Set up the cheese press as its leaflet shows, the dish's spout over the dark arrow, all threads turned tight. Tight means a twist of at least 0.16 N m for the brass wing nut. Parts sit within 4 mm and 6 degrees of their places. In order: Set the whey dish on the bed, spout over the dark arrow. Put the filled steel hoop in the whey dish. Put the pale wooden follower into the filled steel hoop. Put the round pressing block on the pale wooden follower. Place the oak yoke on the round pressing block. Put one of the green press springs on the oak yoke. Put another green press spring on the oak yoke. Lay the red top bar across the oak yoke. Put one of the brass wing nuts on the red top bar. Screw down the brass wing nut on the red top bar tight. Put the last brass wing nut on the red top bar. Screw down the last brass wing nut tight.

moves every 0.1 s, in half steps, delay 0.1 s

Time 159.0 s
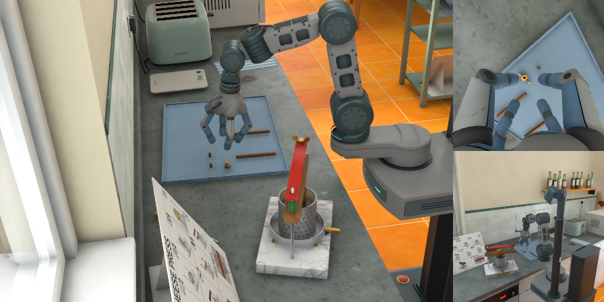C533 R487731624496600500483499599055t500463657i537500658m500537658r462500657e556644620

R503532498
hold
hold
hold
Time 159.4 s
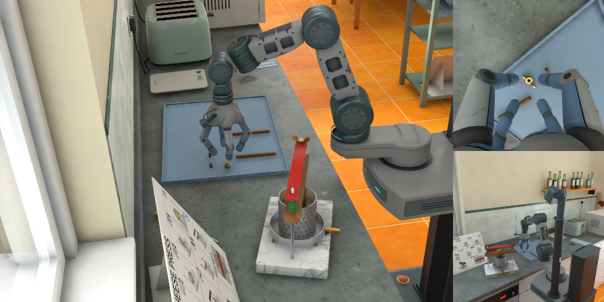C533 R487737623500600500482500598055t500463657i537500658m500537658r462500657e554645620

hold
Ri492500501r499500500
hold
Ri492500500
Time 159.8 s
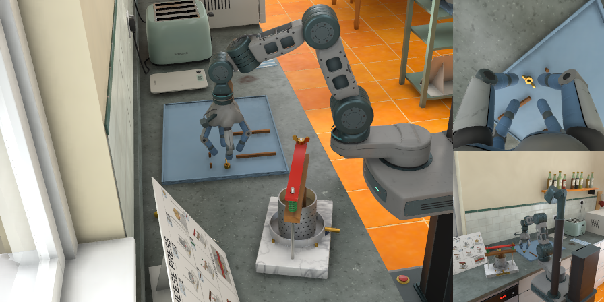C533 R487736624500600500482500598055t500463657i532500658m500537658r462500657e554644620

Ri492500499r499500500
hold
hold
hold
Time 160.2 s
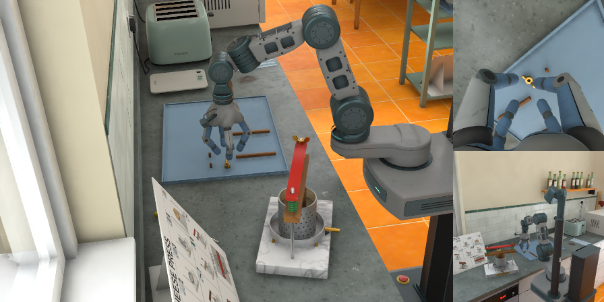C533 R487736624500600500482500598055t500463657i525500657m500537658r461500657e554644620

hold
hold
R498516501
R498532501
R498546501
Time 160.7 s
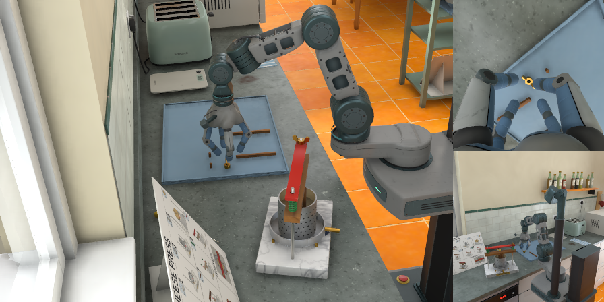C533 R487740624500600500482500598055t500463657i524500657m500537658r461500657e552645620

R500548500501502502500
R501542502
R500530500
R500516500
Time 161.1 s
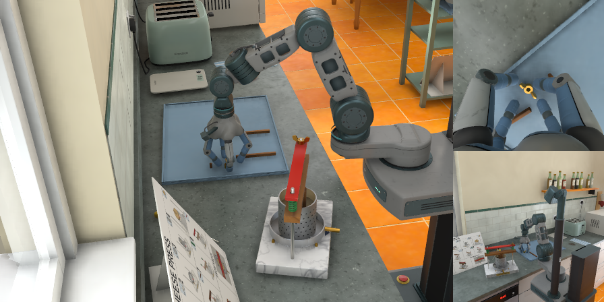C533 R487748624500600500483499599055t500463657i524500657m500537658r461500657e549647620

hold
hold
Rt500509500m500491499
Rm500491500
hold
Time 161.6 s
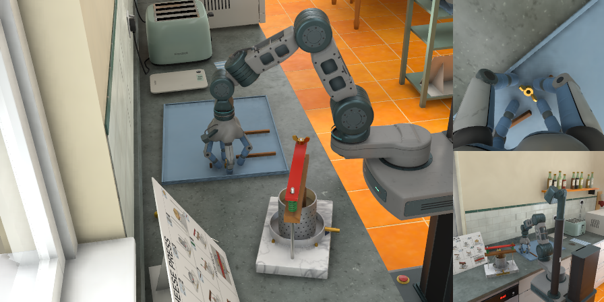C533 R487749624499600500483499599047t500467658i524500657m500533658r461500657e549647620

Rt500503500m500497500
Rt500503500m500497499
Rm500496498
Rt500504499m500494498
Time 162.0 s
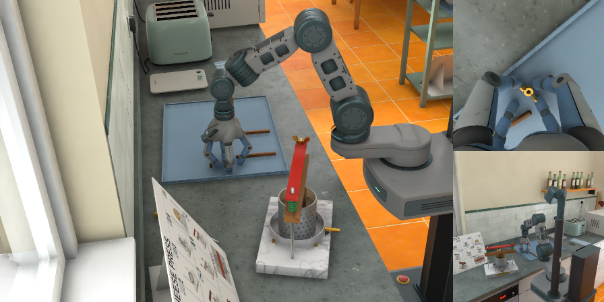C533 R487749624499600500483499599040t500471658i524500657m500530658r461500657e549647620

Rt500504498m500493498
Rm500492498
Rt500504497
hold
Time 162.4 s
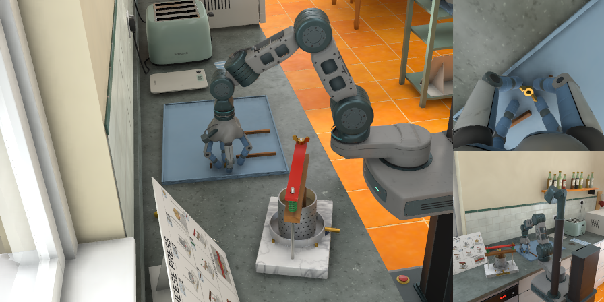C533 R487749624499600500483499599038t500472657i524500657m500529658r461500657e549647620

hold
hold
R502472499
R502440493500496500500
